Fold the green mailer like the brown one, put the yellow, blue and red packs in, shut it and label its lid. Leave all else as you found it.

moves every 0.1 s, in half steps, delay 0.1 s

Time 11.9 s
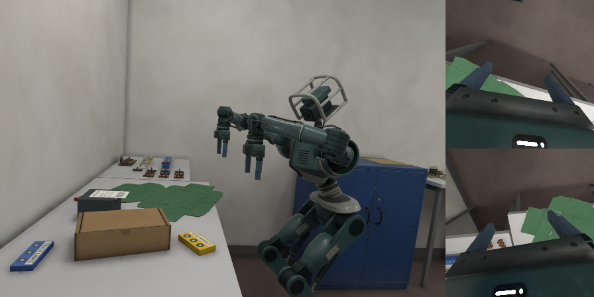C507 R504554614500600500522500402110e535511681 L534561529500600500522500403110e594517486

hold
R500496500 L500496500
R500486500e500486500 L500486500e500486500
R500470500e500470500 L500470500e500470500
R500458500e500458500 L500458500e500458500
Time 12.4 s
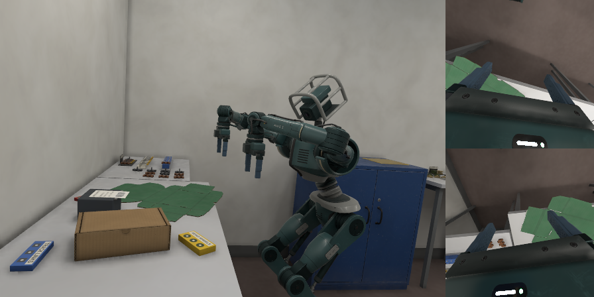C507 R504552614501600500522500402110e535510681 L534559529500600500522500403110e594516486

R500448500e501454498 L500448500e500454500
R500448500e501454498 L500448500e500454500
R500456500e500458500 L500456500e500458500
R500458500e500458500 L500458500e500458500
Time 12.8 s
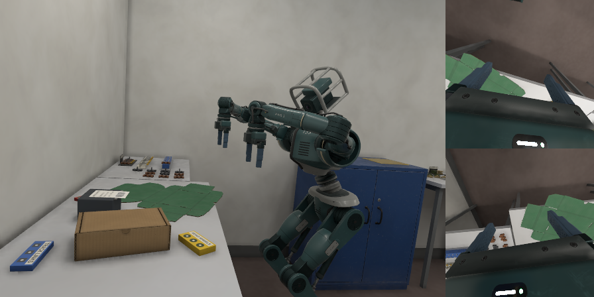C507 R504541614500600500522500402110e535501681 L534548529500600500522500403110e594507486

R500460500e500458500 L500458500e500458500
R500460500e500458500 L500460500e500458500
R500458500e500458500 L500460500e500458500
R500460500e500458500 L500460500e500458500
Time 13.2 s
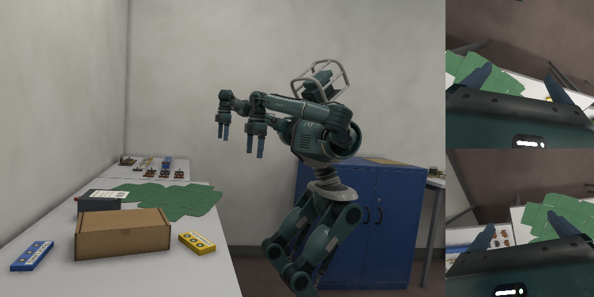C507 R504533614500600500522500402110e535492681 L534539529500600500522500403110e594498486

R500460500e500458500 L500458500e500458500
R500464500e499460502 L500464500e500460500
R500474500e499466502 L500474500e501466498
R500490500
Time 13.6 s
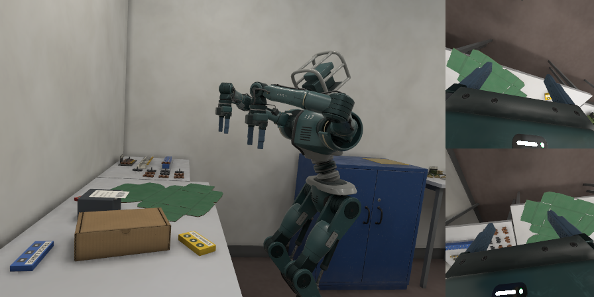C507 R504524614500600500522500402110e535483681 L534531529500600500522500403110e594489486

hold
R500500500
hold
hold
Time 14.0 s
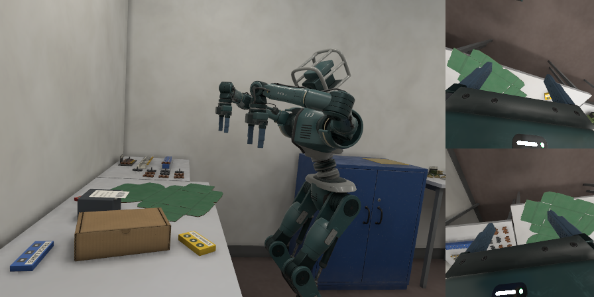C507 R504524614501600500522500402110e535481681 L534531529500600500522500403110e595487486

hold
B501502499
B502505497
B504508494
B506512491
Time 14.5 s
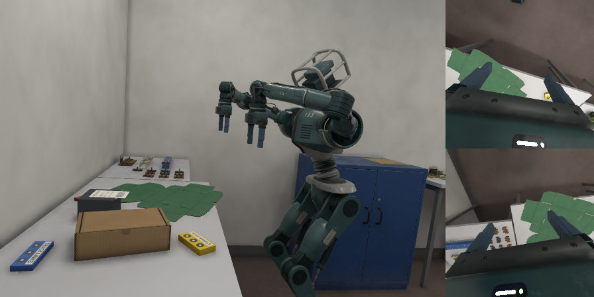C507 R504524614500600500522500402110e535481680 L534530529500600500522500402110e594487485

B508515489
B510518487
B511521485
B512525483
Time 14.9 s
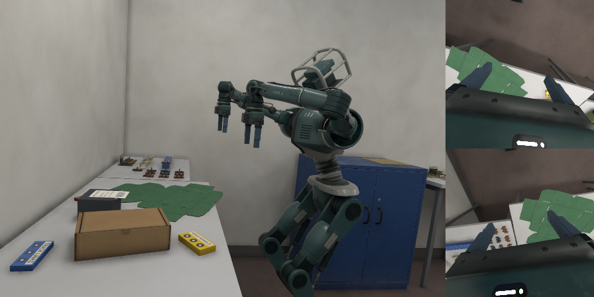C507 R503524611500600500519500402110e535481677 L530530525500600500519500402110e588486480

B514527481
B515529479
B516531478
B518534477
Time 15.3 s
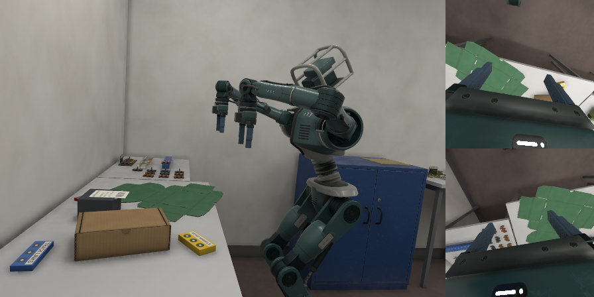C507 R499524606500600500513500401110e536481670 L522530519500600500513500401110e578486470

B519535475
B519536474
B520538473
B520539472
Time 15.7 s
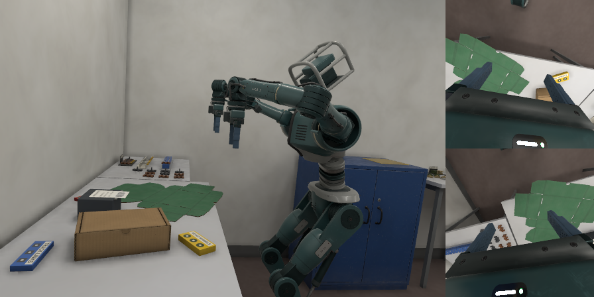C507 R495524599501600500506500400110e536481660 L510531511500600500506500400110e563486458

B521539472
B521539472
B521539472
B520539472
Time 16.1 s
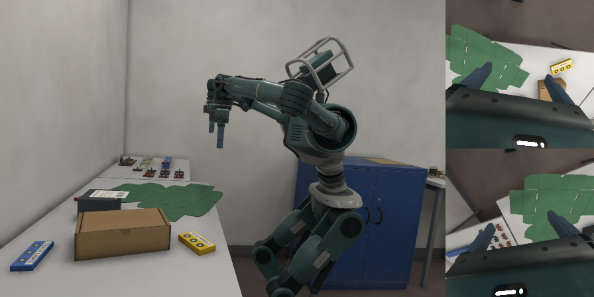C507 R489524592500600500498500400110e535481650 L497530503500600500498500400110e545486446

B520538473
B520537474
B519536475
B518534475
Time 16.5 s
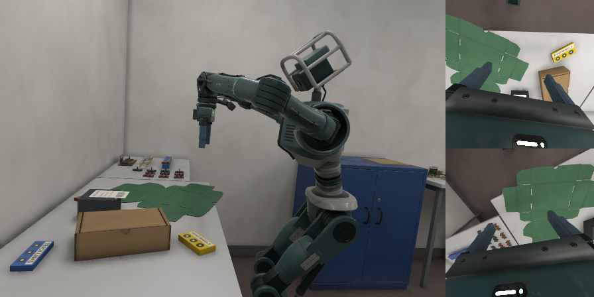C507 R483524586500600500489500401110e533481640 L484530496500600500490500401110e527486436

B517532477
B516530478
B514528480
B513526482
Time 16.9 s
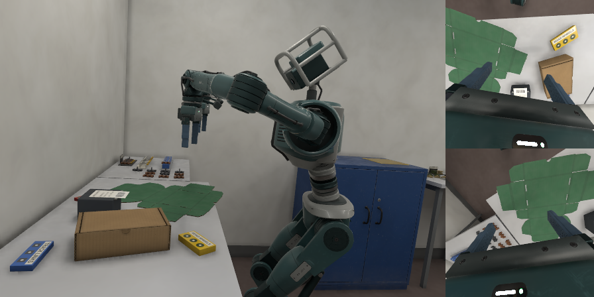C507 R477524581501600500482500402110e531481631 L472530492500600500483500402110e511486428

B512523484
B510520486
B508517488
B507514490
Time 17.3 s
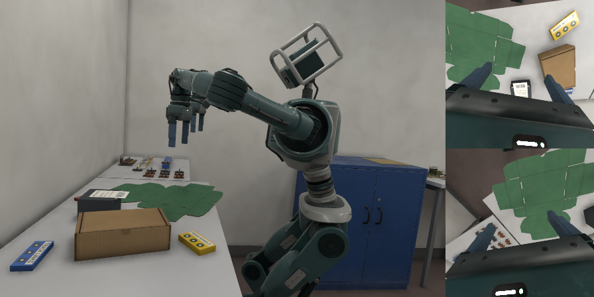C507 R473524578501600500478500403110e530481625 L463531489500600500478500402110e499486423

B506510493
B504506495
B501503498
hold
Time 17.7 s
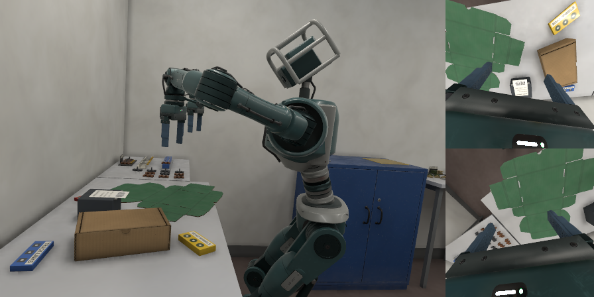C507 R471524576501600500475500403110e529481622 L459531488500600500476500403110e493486421

hold
hold
hold
hold
R485546512500500500460 L500500500500500500478
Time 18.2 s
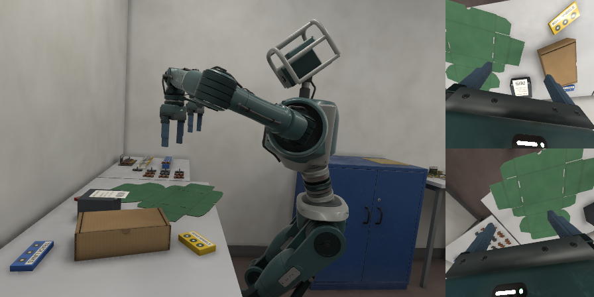C507 R471524576501600500475500403110e529481622 L459530487500600500476500403110e493486421

R468592526500500500460
R459614535500500500460
R460610533499500502460
R461608531499500502460
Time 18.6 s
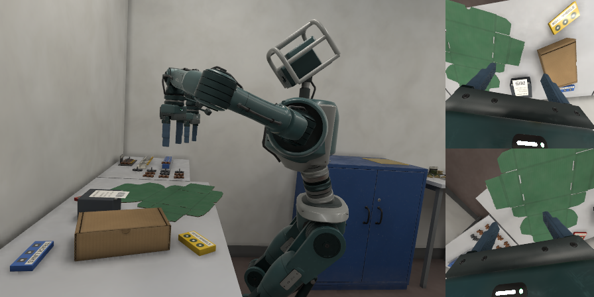C507 R466539581501600500475500403088e527488623 L459530488500600500476500403091e493487421

R461608531502502501460
R460610533502502501460e479546484
R463602528499500502460
R477564517499500502460
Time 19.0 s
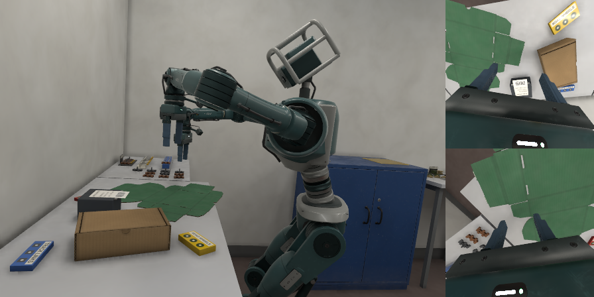C507 R457563587501600500475500403052e523500622 L459530487500600500476500403088e493486421

R492522507499500502460
R499498502502500501466
R500498500
R500500500500500500500
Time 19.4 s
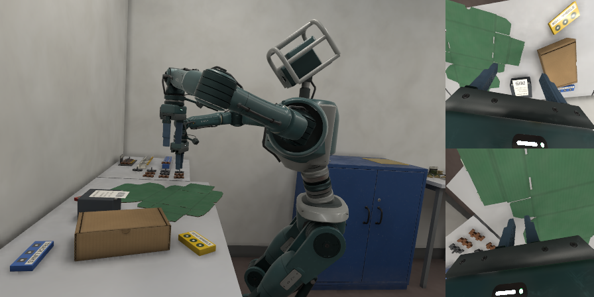C507 R454571590500600500475500403016e522504620 L459530487500600500475500403088e493486421

R500500500
hold
L499500502
L495502504501502503500
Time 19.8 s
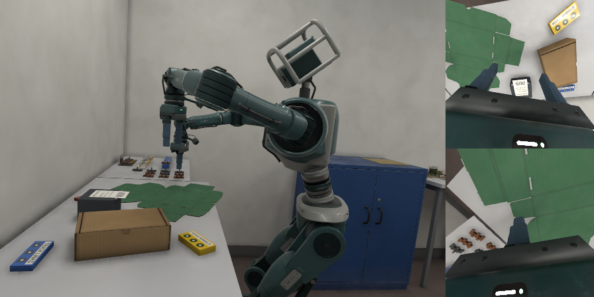C507 R454571590500600500475500403000e522504620 L459530487500600500475500403088e493486421

L490506511504504505500
L487508516507506508500
L480510521508506511500
L477510526509508514500e499498502
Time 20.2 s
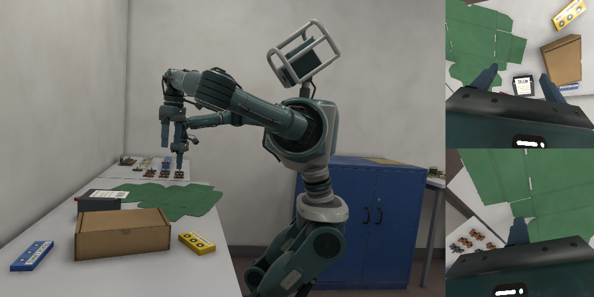C507 R454571590500600500475500403000e522504620 L457532489497600503473502404088e493487422

L472512531512510515500e499498502
L470512536513514518500e499500502
L465514540514516521500e497500505
L462512546516520525500e497500505
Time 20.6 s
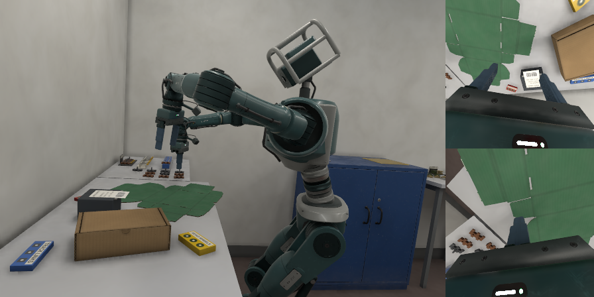C507 R454571590500600500475500403000e522504620 L452534496486598511465506406088e492487422

L461508552517522527500e495504504
L464508556518524530500e494506506
L464504560519528533500e494508506
L466500564518532534500e494506506
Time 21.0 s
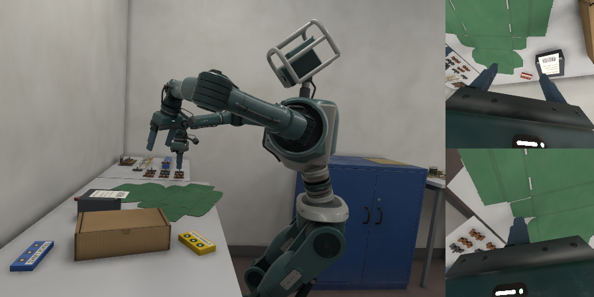C507 R454571590500600500475500403000e522504620 L443536506470592526450508414088e491488424

L471496568519534537500e495506504
L480492573521538538500e494508506
L488488575521542541500e495508504
L497482578520544543500e494506506
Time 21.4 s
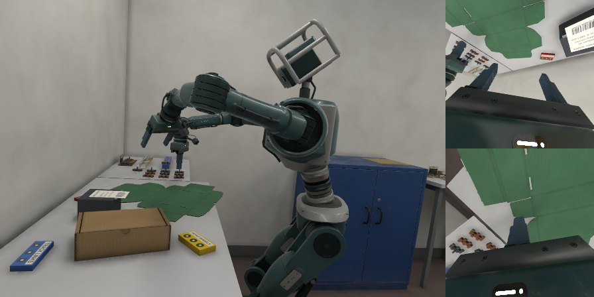C507 R454571590500600500475500403000e522504620 L437536521457577547428502431088e490489426

L509478577520548547500e494508508
L517470579520554556500e494510508
L525458577515560569500e493510510
L531448573511566585500e492512511
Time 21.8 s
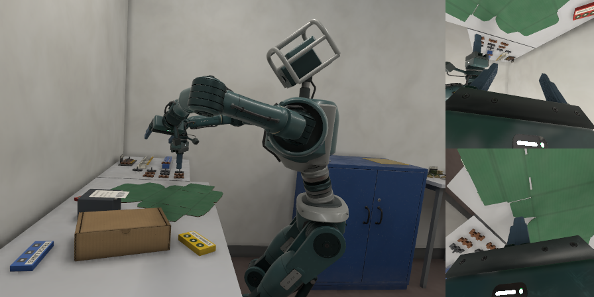C507 R454571590500600500475500403000e522504620 L438531537455552573411480459088e488491428

L538444565508566597500e491512513
L543448555504562604500
L553456546502560607500
L563468540500560611500
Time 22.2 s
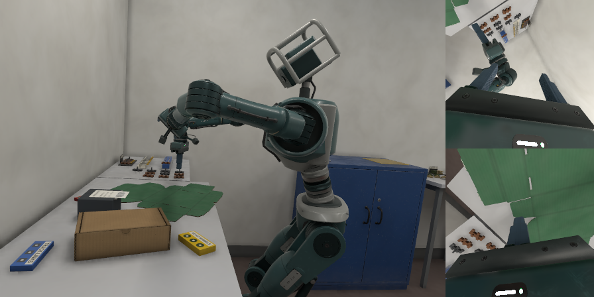C507 R454571590500600500475500403000e522504620 L446520552471522593434425497088e486493431

L574480535498560614500
L580494529499562617500
L580510520502562616500
L578526512503562615500
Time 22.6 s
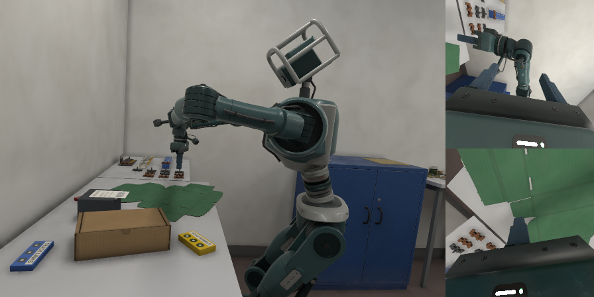C507 R454571590500600500475500403000e522504620 L461516559502512599516402512088e484495435

L571542503502562612500
L562554494501564609500
L548564487501566605500e491512525
L536572478500566598500e491516525
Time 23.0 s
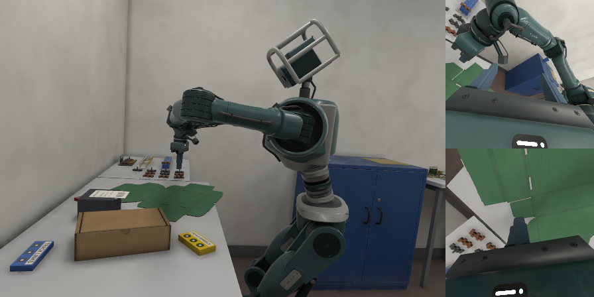C507 R454571590500600500475500403000e522504620 L476524561533527590583447486088e482497440

L521578473499566592500e492512528
L506578467497566587500e494508524
L495574463495566579500e495508522
L483570459491564572500e495508522
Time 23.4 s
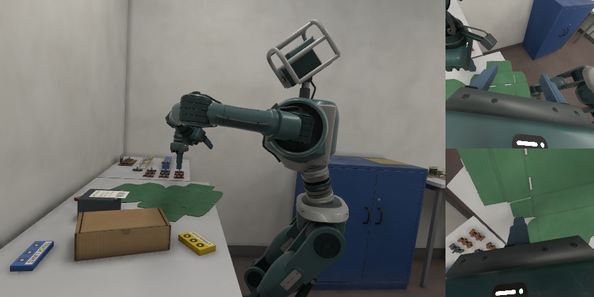C507 R454571590500600500475500403000e522504620 L481540555545556570581507442088e480500446

L472564458488560566500e495510522
L462556460486556561500e496508520
L458550460485554553500e497508519
L455542461484552548500e498506517
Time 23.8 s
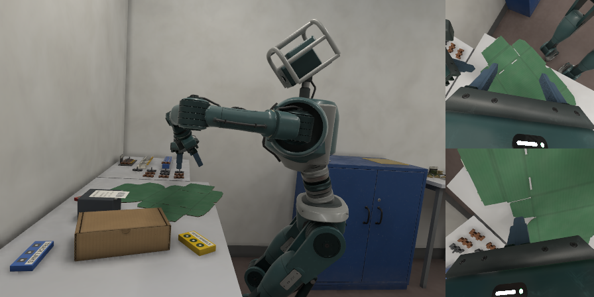C507 R454571590500600500475500403000e522504620 L476554546537582544537531412088e479502450

L456534463482546543500e498506517
L455524465480542537500e499502515
L456518468480536533500e498506517
L460514472483532527500e499504511
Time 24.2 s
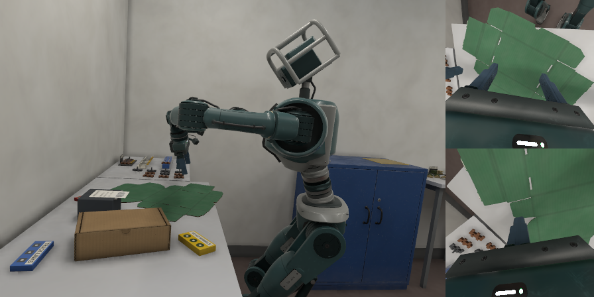C507 R454571590500600500475500403000e522504620 L467561537520595522494524403088e478503454

L466510475483528523500e499506511
L469506477483524518500e500504509
L474504482487518516500e499500511
L478502486489514512500e500502504
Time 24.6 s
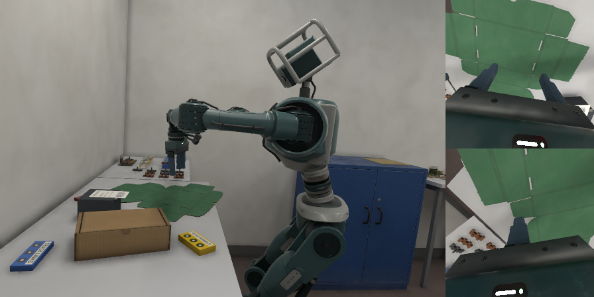C507 R454571590500600500475500403000e522504620 L459563532507600507470508405088e478505457

L485500490493510510500e499504506
L492500494495506504500
L496502495
L498500499499502502500
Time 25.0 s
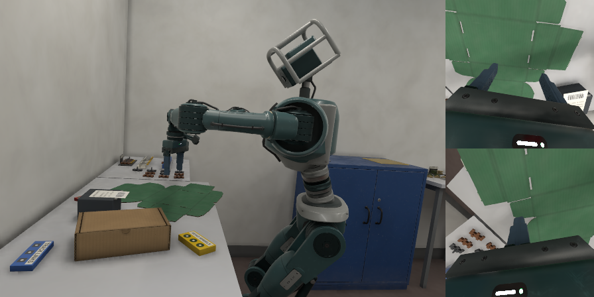C507 R454571590500600500475500403000e522504620 L456564529500600500462501407088e478505457

L500500500
L500500500500500500500
hold
R501514507 L503518504500502500500
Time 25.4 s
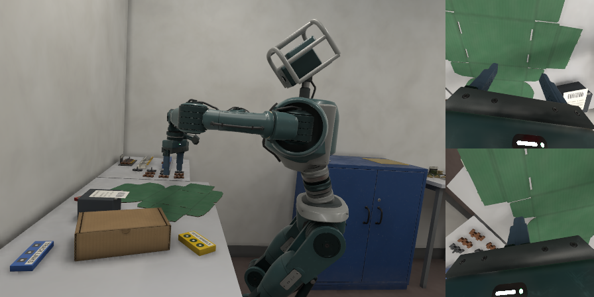C507 R454571590500600500475500403000e522504620 L455564529500600500461500408088e478505457

R502540522 L507550508500506500500
R504562531 L510576512500508500500
R505570534 L511584513500510500500
R505568534 L511582513500510500500
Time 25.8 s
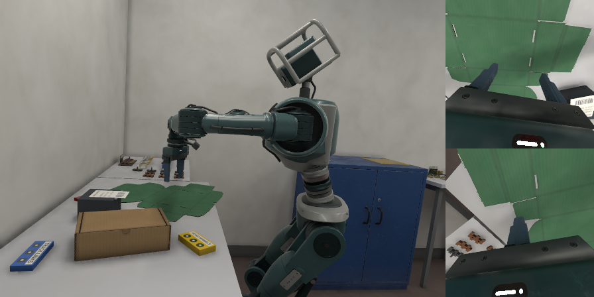C507 R455578594500600500475500403000e522507621 L456573530500600500458500409088e478509459

R505566534 L510582512500510500500
R504558527 L509572509500508500500
R502544513 L504556505
R498526495 L500544500
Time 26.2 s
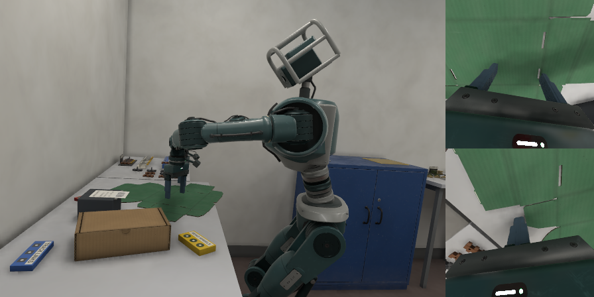C507 R456592600500600500475500403000e523515622 L459590533500600500452500412088e479518462

R494510481 L500540500
R494508477 L499532502
R494504481 L500534500
R495494488
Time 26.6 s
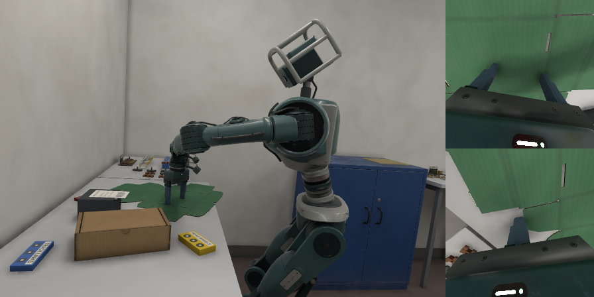C507 R455594599500600501475501403000e522516620 L459595533499600499452499413088e479521464

R496482486
R495472484
R492468480
R495488488
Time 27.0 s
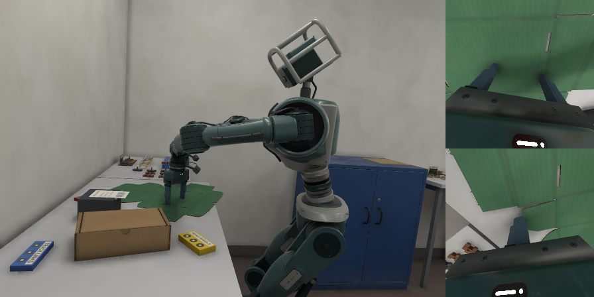C507 R455591599500600501474501403000e522514621 L459595533500600499452499413088e479521464

R500524504
R501540507
R499526497
R493496487
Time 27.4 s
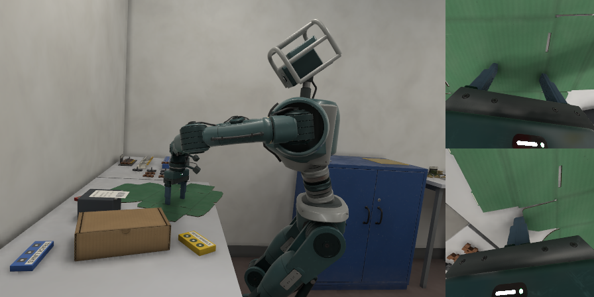C507 R456593599500600501475501403000e523516621 L459595533500600499452499413088e479521464

R491472482
R490456472
R487454464
R484462453
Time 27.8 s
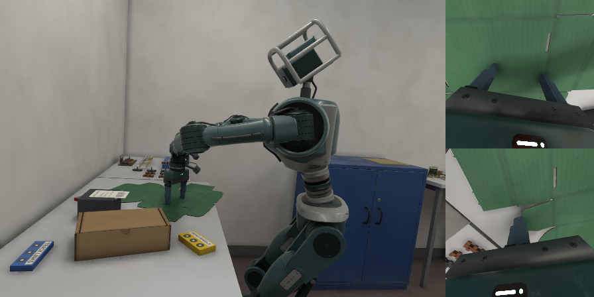C507 R455588598500600501474501403000e522513621 L459595533500600499452499413088e479521464

R481474442
R478492430
R480516426
R479524437
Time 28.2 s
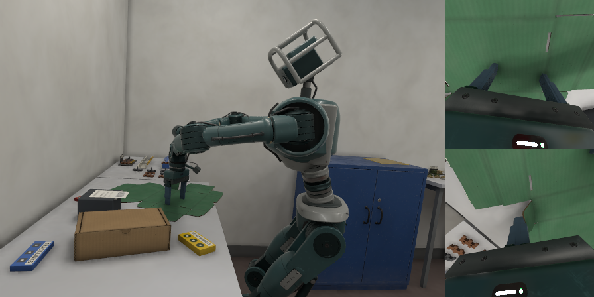C507 R452582587500600501475501403000e519510616 L459595533500600499452499413088e479521464

R482534445
R485544456
R487550468
R493542483
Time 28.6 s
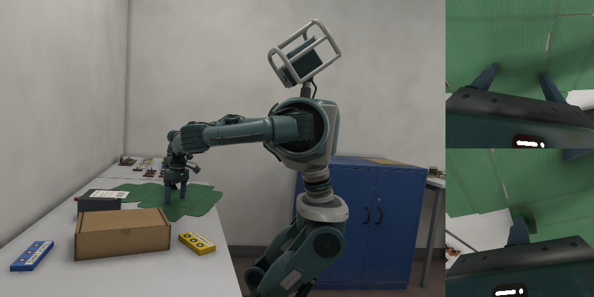C507 R449588575500600500475500403000e514514607 L459595533500600499452499413088e479521464

R502520492
R518492500
R543464509
R568448518500508500500e537450576
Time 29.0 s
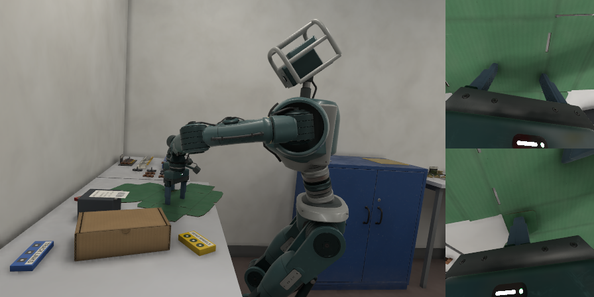C507 R451592572500600500475500403000e514516606 L459595533500600499452499413088e479521464

R595458514500520500500
R604476505498534499500
R595488496499550497500
R583496489499560497500
